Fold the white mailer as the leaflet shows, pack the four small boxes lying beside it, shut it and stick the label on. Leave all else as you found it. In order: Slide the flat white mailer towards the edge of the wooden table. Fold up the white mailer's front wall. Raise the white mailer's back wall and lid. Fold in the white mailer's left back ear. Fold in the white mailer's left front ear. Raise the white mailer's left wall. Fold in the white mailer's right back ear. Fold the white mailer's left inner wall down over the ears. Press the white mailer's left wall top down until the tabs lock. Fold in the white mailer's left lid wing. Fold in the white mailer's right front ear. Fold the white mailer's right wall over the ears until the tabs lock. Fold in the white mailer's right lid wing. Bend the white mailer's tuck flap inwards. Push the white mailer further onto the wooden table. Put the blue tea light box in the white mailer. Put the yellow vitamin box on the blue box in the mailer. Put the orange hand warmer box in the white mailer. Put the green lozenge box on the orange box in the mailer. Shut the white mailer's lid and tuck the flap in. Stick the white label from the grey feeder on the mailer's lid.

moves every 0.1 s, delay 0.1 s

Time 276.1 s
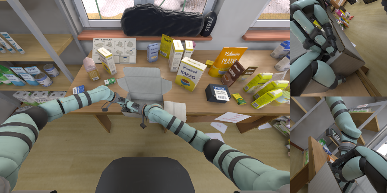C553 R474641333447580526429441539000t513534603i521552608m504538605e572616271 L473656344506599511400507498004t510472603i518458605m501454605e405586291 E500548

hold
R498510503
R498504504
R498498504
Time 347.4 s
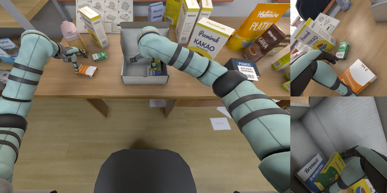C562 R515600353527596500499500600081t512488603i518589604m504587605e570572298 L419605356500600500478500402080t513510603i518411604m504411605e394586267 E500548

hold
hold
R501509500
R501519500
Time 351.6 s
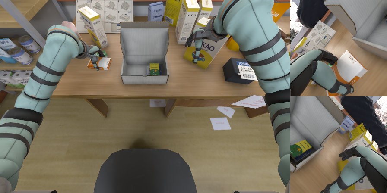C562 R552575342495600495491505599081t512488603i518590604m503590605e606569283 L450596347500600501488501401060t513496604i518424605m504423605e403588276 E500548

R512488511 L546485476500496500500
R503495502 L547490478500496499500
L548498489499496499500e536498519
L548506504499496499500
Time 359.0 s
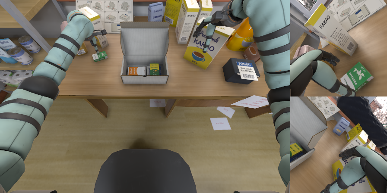C562 R558570348490599494490505599081t512488603i518590604m504590605e607568284 L432605386500600500546500411074t513504605i518417605m504418605e420573294 E500548

L501522500t500495501i500504501m500502500
L501524499500501500500t500498500i500503500
L501521499t500498500m500501500
L500517498t500495500i500503500m500501500
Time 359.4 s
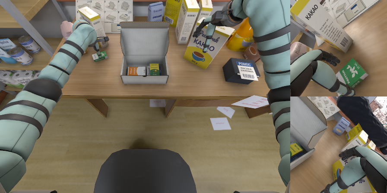C562 R557570348490599494490505599081t512488603i518590604m504590605e607568284 L432614386500600500544500410068t513501605i518420606m504419605e421575293 E500548

L500514498t500501500i500499500
L500508498t500496500i500503500m500502500
Lt500501500i500500499
Li500501500
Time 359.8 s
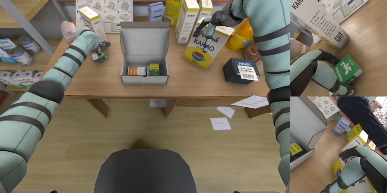C562 R557570348490599494490505599081t512488603i518590604m504590605e606568284 L432620386500600500544500410065t513499605i518422605m504420605e422577293 E500548

Lt500500499i500502500m500503500
Lt500497499i500506500m500505500
Li500505500
Lt500494500i500505500m500505500
Lt500494500i500506500m500505500
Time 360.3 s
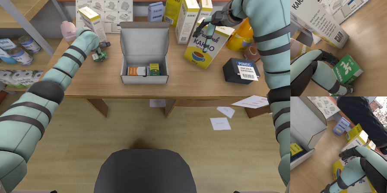C562 R557570348490599494490505599081t512488603i518590604m504590605e606568284 L432620386500600500544500410058t513496604i518427605m504424605e422578293 E500548

Lt500494500m500505500
Lt500495500i500505500m500505500
Lt500500501i500499500m500505500
Lm500505500
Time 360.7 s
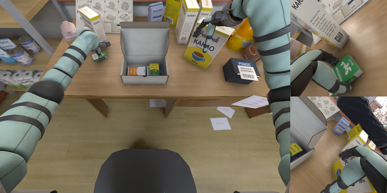C562 R557570348490599494490505599081t512488603i518590604m504590605e606568284 L432620386500600500544500410050t513492604i518431605m504429605e422578293 E500548

Lm500505500
Lt500496500i500503500m499500500
Lt500491499i500506500m500501500
Lt500486499i500508500m500502500
Lt500488499
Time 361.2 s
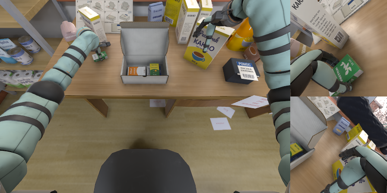C562 R557570348490599494490505599081t512488603i518590604m504590605e606568284 L432620386500600500544500410048t513492605i518431605m503430605e422578293 E500548

Li500508499m500504499
Lt501489499
L500499499
hold
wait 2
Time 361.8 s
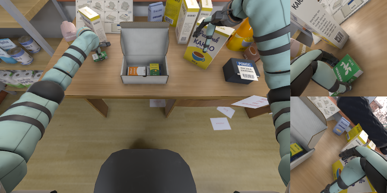C562 R557570348490599494490505599081t512488603i518590604m504590605e606568284 L432620386500600500544500410047t512491605i518432605m503431605e422577293 E500548

hold
hold
L501499498
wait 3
L500495498
L500490498
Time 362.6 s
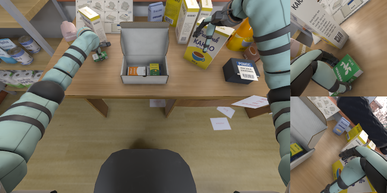C562 R557570348490599494490505599081t512488603i518590604m504590605e606568284 L432620386500600500544500410047t513491605i518432605m503431605e422578293 E500548

L500481496
L501474491500501500500
L503471477500504500500e480503491
L507471463500506500500e473509484
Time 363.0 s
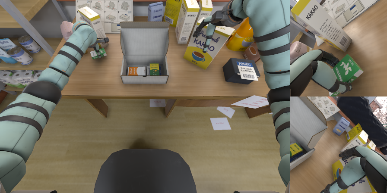C562 R557570348490599494490505599081t512488603i518590604m504590605e606567284 L433611383500600500543500410047t513491605i518432605m503431605e420577292 E500548

L513474457500507500500
L519477457500507500500
L525479458499507500500
L529481460498508500500
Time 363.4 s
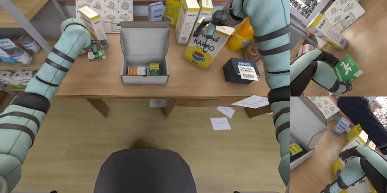C562 R558570348490599494490505599081t512488603i518590604m504590605e607567284 L440601365500600502533501406047t513491605i518432605m503431605e409582284 E500548

L532483462498508500500
L535484464499507500500
L539487466499507500500
L542489469499507499500
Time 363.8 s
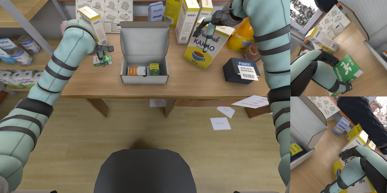C562 R557570348490599494490505599081t512488603i518590604m504590605e607567284 L454594349500600501522501403047t513491605i518432605m503431605e410586282 E500548

L545490473499507499500
L547493479499508500500
L549498489499508500500
L548502500500507500500
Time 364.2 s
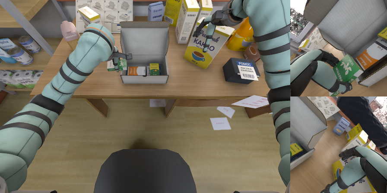C562 R557570348490599494490505599081t512488603i518590604m504590605e606567284 L474591339500600501511501401047t513491605i518432605m503431605e418586286 E500548

L541507515500507500500
L531512528500507499500
L517516530500505499500
L505517525
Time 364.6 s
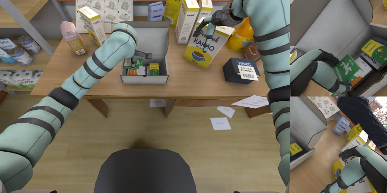C562 R557570348490599494490505599081t512488603i518590604m504590605e606567284 L490596348499600499501499400047t513491605i518432605m503431605e431585291 E500548

L499510514
hold
hold
hold
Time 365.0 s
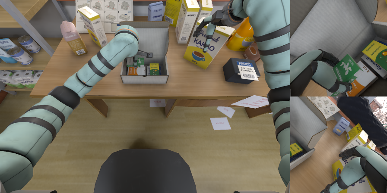C562 R557570348490599494490505599081t512488603i518590604m504590605e606567284 L491600353500600500500500400047t513491605i518432605m503431605e433584292 E500548

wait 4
L499498499
hold
hold
L500509500
L500519500
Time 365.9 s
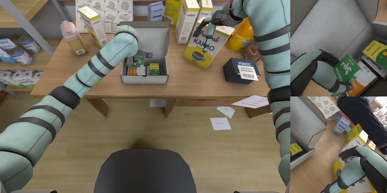C562 R557570348490599494490505599081t512488603i518590604m504590605e606567284 L491600353500600500500500400047t513491605i518432605m503431605e432584292 E500548

L499523500
L499524500
L499519499
L499512499
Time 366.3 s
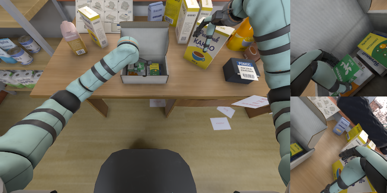C562 R557570348490599494490505599081t512488603i518590604m504590605e606567284 L491611354500600500500500400047t513491605i518432605m503431605e432588289 E500548

L499506499
hold
Lt501488499i498507500m501504500
hold
R498497500500500501500 Lt501491499i499506500m501503500
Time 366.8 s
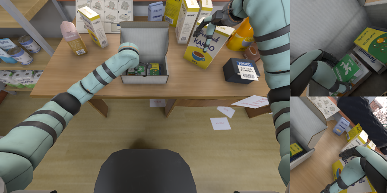C562 R557570348490599494490505599081t512488603i518590604m504590605e606567284 L491615354500600500500500400047t513491605i517431605m504431605e431589288 E500548

R491491504499501502500 Lt500497500i501502500m500501500
R483482508499502503500 Lt500501500i501500500m499500500
R476474510499502503500 L499498499t500501500i501499500m499499500
R473467511498502504500 L499496499t500502500i500498500m500498500
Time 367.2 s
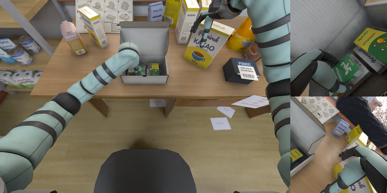C562 R552565351486599492492506599081t512488603i518590604m504590605e603564287 L491614354500600500500500400049t513493605i518431606m504430605e431589288 E500548

R472465511498503505500e473476520 L500486498t500502500i500497500m500497500
R470468510498503505500e471479518 L500475497t500506500i500493500m500494500
R466475511498503505500e469482516 L499467490m500494500
R463483513498503505500e466487515 L499461483t500502500i500497500m500498500
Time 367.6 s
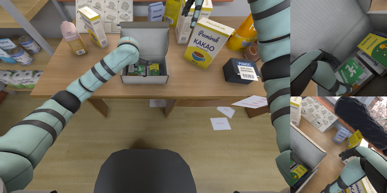C562 R539551357479597489495510599081t512488603i518590604m504590605e593553296 L491607353500600500500500400058t513496605i518426606m503426605e432588289 E500548

R461495513499503505500 L499456481498500498500t500501500i500499500m500499500e501488508
R461506513499503505500 L499453482496499496500
R467511512499502505500 L499451485494499495500
R476512509499502504500 L499450489493499494500e496466517
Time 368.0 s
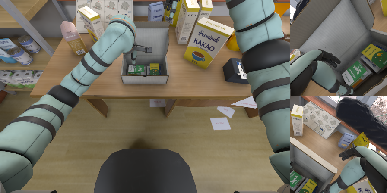C562 R522551363472595487499514599081t512488603i518590604m504591605e579549301 L491588345504600496501496400062t513498605i518423606m503424605e432583292 E500548

R487507504 L499449492493499494500e488453518
L499448495493499494500e486447515
L499448501493499493500e491448512
L499450508493499493500e501458509
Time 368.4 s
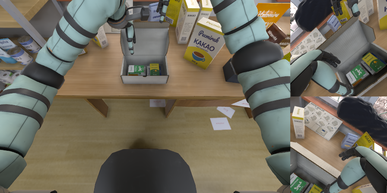C562 R517554365469594486500514599081t512488603i518590604m504591605e573550302 L491566343514598486501486401062t513498605i518423606m503424605e428564299 E500548

L499458520493499494500e514471507
L500468532494499494500
L500484541494499493500
L499499545494499494500
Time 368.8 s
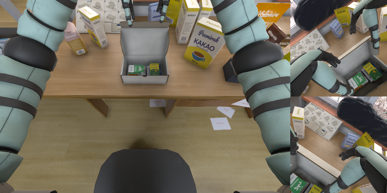C562 R517554365469594487500514599081t512488603i518590604m504591605e573550302 L491550354524594476501475403062t513498605i518423606m503424605e433548303 E500548

L499508539496499495500
L499512529498499496500
L499508515499499498500
L499503504
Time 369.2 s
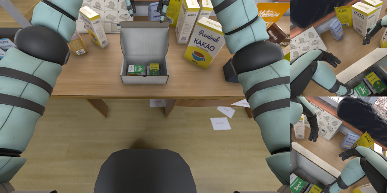C562 R517554365469594487500514599081t512488603i518590604m504591605e573550302 L491553369531590469499467406062t513498605i518423606m503424605e444543304 E500548

hold
hold
hold
hold
L500499497
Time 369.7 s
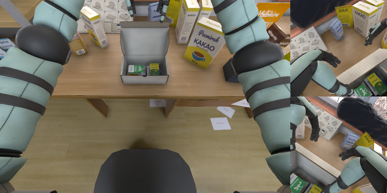C562 R517554365469594487500514599081t512488603i518590604m504591605e573550302 L491553370531590469500468405062t513498605i518423606m503424605e445542304 E500548

R501499498
hold
hold
hold
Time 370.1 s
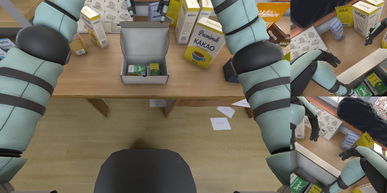C562 R518554365469594487500514599081t512488603i518590604m504591605e574551302 L491554370531590469500468405062t513498605i518423606m503424605e445543304 E500548

R499512498
R499526498
R500530498
R500530498
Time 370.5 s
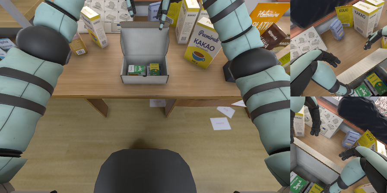C562 R517562365469594487500514599081t512488603i518590604m504591605e575555301 L491554370531590469500468405062t513498605i518423606m503424605e445543304 E500548

R500526498502500500500
R500521498504500500500 L499499497t500502500i500497500m500497500
R500517497507500500500 L499502497
R500514497509500500500 L500505498499500500500t500502500
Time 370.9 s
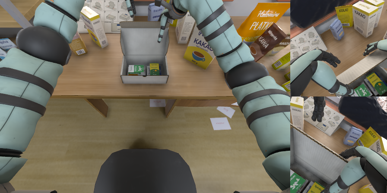C562 R517573365469595491500510600081t512488603i518590604m504591605e577564299 L491554370531590469500468405064t513499605i518422606m503423605e445543304 E500548

R500511499513500500500 L500507499498500500500
R500509500516500500500 L499508499
R500508500516500500500 L499508498499500500500
R500507501517500500500 L499507499498499500500
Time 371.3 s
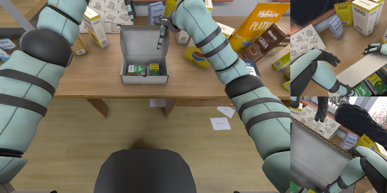C562 R517578366469594511500488599081t512488603i518591603m504591605e581573295 L491558370531589468500466406067t513501605i518421606m503421605e445544304 E500548

R500507502517500501500
R500507502515500501500i500498501 L500500498500500500500
R500505501509500500500 L500499498
R500503501
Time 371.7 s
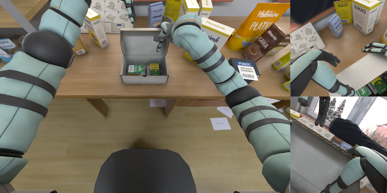C562 R517580367469589533500465594081t512488603i518593603m504591605e585581290 L491560370531589466500465406067t513501605i518421606m503421605e445545304 E500548

Ri499496502
Ri499495502
Ri499495502
Ri499495502
L500498499
hold
Ri499495502
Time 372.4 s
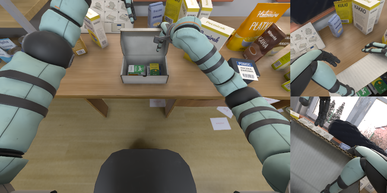C562 R518580368469589534500464593081t512488603i518591603m504591605e585582290 L491559371531589466500465406067t513501605i518421606m503421605e445545304 E500548

Ri499495502
hold
Rt501500500i499494502
R500504499502500500500
R500506498507500500500
R500508498511500501500i499496501
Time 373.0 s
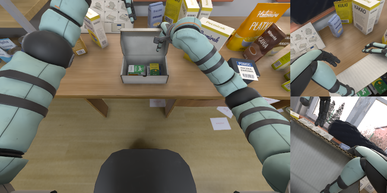C562 R518580368469588536500462592081t513488603i518589604m504591605e585582289 L491559371531589466500465406067t513501605i518421606m503421605e446545304 E500548

R500511500512500501500
R500511501508500500500
R500509501503500500500i499496501
hold
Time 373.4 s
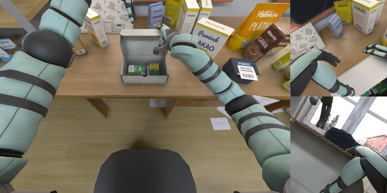C562 R518582368469581550500447585081t513488603i518590603m504591605e587588286 L491559371531589467500465406067t513501605i518421606m503421605e446545305 E500548

hold
Ri498493503 L500499500
Ri498492503
Ri498492503 L500506498497500500500t500499500m500501500
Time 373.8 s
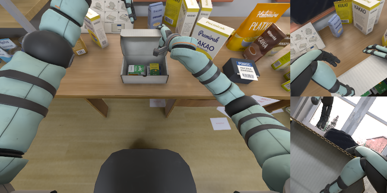C562 R518582368469580551500446584081t513488603i518592603m504591605e587588285 L491559371531589467500465406067t513501605i518421606m503421605e446545305 E500548

L500518494493500500500t500493501i500504501m500502500
L501523493491500500500t500499500i500499500m500501500
Ri498491503 L501521495493500500500t500489501i499506501m500504500
Rt499500500 L500518496496500500500t501480499i499513500m500507499
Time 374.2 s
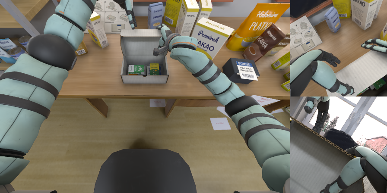C562 R518582368469580551500446584081t513488603i518592603m504591605e587588285 L491566369531586459500457410062t513497605i518422606m503422605e447548305 E500548

Ri498490503 L500514496t500502499i500498499m500500499
L500510497502500500500t500502499i500498499m500503500
Ri498489504 L500509497506500500500
R500505502t500494497i498497501m500506497 L500508497508500501500t499489500i500506500m500506500
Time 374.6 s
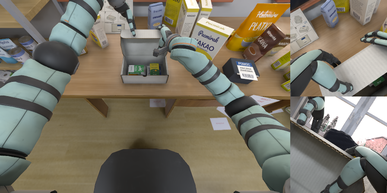C562 R518582368469579552500445584081t512487602i518591603m504591605e587589285 L491572368531585457500455411057t514495605i517425606m503425605e445552305 E500548

R500503501t500493496i498498500 L500508496508500501500t500474497i500516499m500509499
R500502500i498497500m500505497 L501508496507500500500t500470496i500518499m500510499
R500499499t500498497 L500507496506500500500t500474495m500509499
R501493495497500500500t500500499i499500499 L500506495504500500500i500513498m500509500
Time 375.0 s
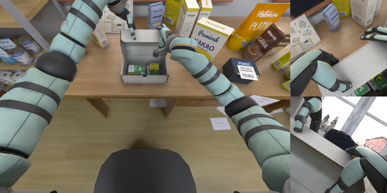C562 R517582367469580552500446584081t512481599i517592602m503596602e587589284 L491574366531589466500464407039t514485604i518434605m503432604e441559303 E500548

R501485490497500500500t502501501i500502499 L500506495504500500500t500488498i500509498m500508500
R502482490493500500500i502505498 L500508494505500500500t500495499i500503499m500503500
R506482494487500500500t502501501 L500509494506500500500t501501500i500496501m500497500
R508483498483500500500t499501501i501504499 L500508496505500500500t501501500i500494501m500495500
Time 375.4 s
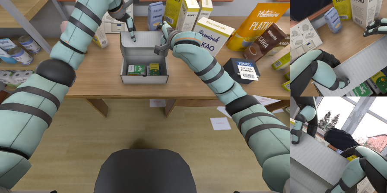C562 R518578364469583547500451587081t514481599i516592601m503596602e587587286 L491576365531591473500472404027t514480604i518442604m504439604e437564301 E500548

R508484499481500500500 Lt500502500i500494501m500495500
R509484498481500500500t499501500 Lt500501500m500498500
R509483498481500500500 L500501499m500501500
R506487498485500500500
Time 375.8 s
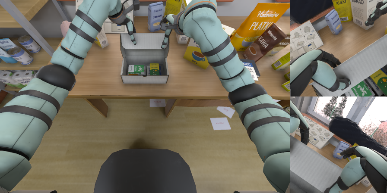C562 R522571362468592522500476597081t513482600i517597600m503596601e586577292 L491578364531592477500476403036t515484604i518435605m504434604e436567300 E500548

R502493498 Lt500498500
hold
hold
Lt499497500
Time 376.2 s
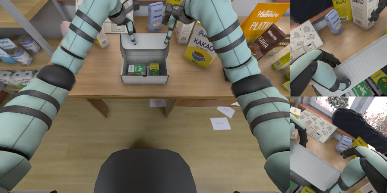C562 R524568362468594510500489599081t513483599i517597600m503596601e585571295 L491578364531592477500476403036t515484604i518435605m504436604e435567300 E500548

hold
hold
R500500500 Lt499497500
Lt499496500
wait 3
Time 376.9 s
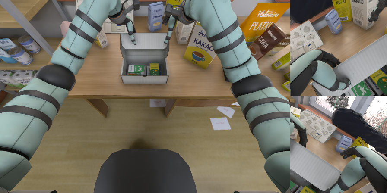C562 R524568362468594510500489599081t513483599i517597600m503596601e585571295 L491578364531592477500476403035t515483604i518435605m504436604e435567300 E500548

hold
R514496499
R529494498t500502501i500495503m500497502 L500501498502500500500
R539497494502501498500t500507504i500489505m500492504 L501503491508500500500
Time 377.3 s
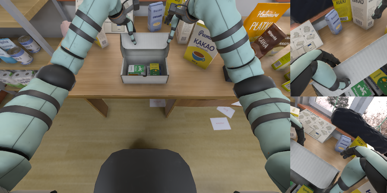C562 R528567362468594510500489599081t513483599i517597600m503596602e587571294 L491578364531592477500476403034t515482604i518435605m504436604e436567300 E500548

R544503489505502497500t500510505i500485505m500488504 L500506483515500501500e487528487
R544509482507503496500t500510504i500486503m500488502 L500507480518500502500
R543514478509504494500t500512502i500490501m500489501 L500508480518500503500
R542517477510505494500t500509501i500490500m500488500 L500510482518500503500t499499500m500502500
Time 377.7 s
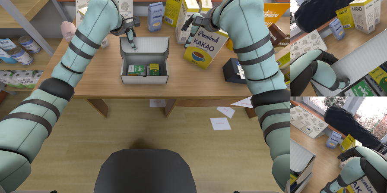C562 R547570356474594520503480598077t513492604i517580606m504584605e601575285 L491581358529596498500498400034t515481604i518435605m504435604e430577296 E500548

R542518477510505494500i500490500m500488500 L500511483519500503500
R541518477509505494500t499507500i500490500m500489500 L500513484518499503500t499500501
R541518477509505494500t500511500i500491500m500488500e522519453 L500514485518499503500
R542518477510505494500t500511500i500490500m500488500 L500514486518499503500m500503499
